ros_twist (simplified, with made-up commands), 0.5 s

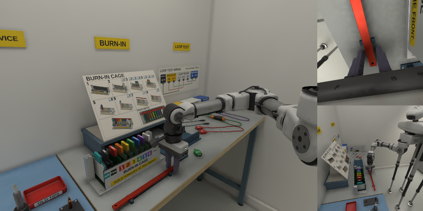R 635 32 881, 0 0 -100, 100 -2 0, 27. Base. Camera 272 482 1311, 67 -68 -29, -71 -70 1

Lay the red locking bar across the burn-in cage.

twist: {linear: {x: 0.000, y: 0.002, z: 0.038}, angular: {x: 0.00, y: 0.00, z: 0.00}}
gripper: {position: 0.000}
cmd_vel: {linear: {x: 0.000, y: 0.000}, angular: {z: 0.000}}
